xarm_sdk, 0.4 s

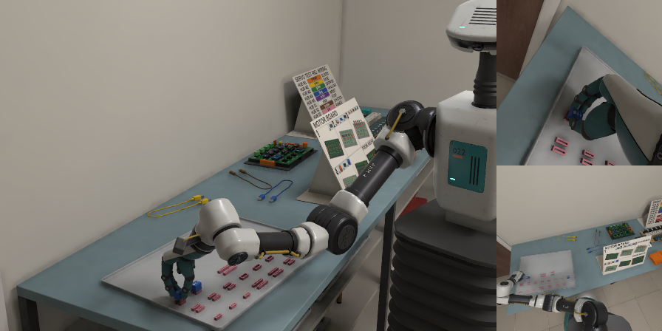R 611 -386 35, 0 0 -100, 17 -99 0, 12, tips 15 34 124, 24 60 126, 6 61 125, -10 40 62, -21 40 56. Base. Camera 1326 571 722, -66 -68 -31, -72 70 0
arm.set_servo_cartesian([611.2, -385.8, 34.7, 179.8, 0.0, 9.6])
arm.set_gripper_position(104)
arm.move_thumb(14.9, 33.8, 124.3)
arm.move_index(23.6, 60.3, 125.6)
arm.move_middle(5.8, 60.9, 125.2)
arm.move_ring(-9.7, 39.8, 61.7)
arm.move_little(-20.9, 39.6, 56.1)
base.move(0.0, 0.0, 0.0)

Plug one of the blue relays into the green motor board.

arm.set_servo_cartesian([610.1, -399.1, 85.4, 180.6, -0.1, 10.7])
arm.set_gripper_position(0)
arm.move_thumb(16.0, 44.0, 121.5)
arm.move_index(22.8, 54.8, 123.9)
arm.move_middle(6.0, 56.7, 123.5)
arm.move_ring(-9.7, 40.2, 58.3)
arm.move_little(-21.0, 40.2, 53.8)
base.move(0.2, 0.1, 0.0)
